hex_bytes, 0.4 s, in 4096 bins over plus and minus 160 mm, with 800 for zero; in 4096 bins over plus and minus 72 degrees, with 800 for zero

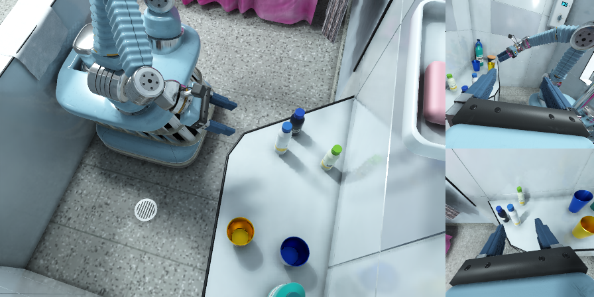R -7 696 405, 83 56 -5, -9 3 -100, 62. L 51 589 805, -44 7 -89, -90 0 44, 94. Camera 955, -3 91 42, 100 3 0

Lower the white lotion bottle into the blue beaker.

8C86F7C11885712755572800800800800800800000
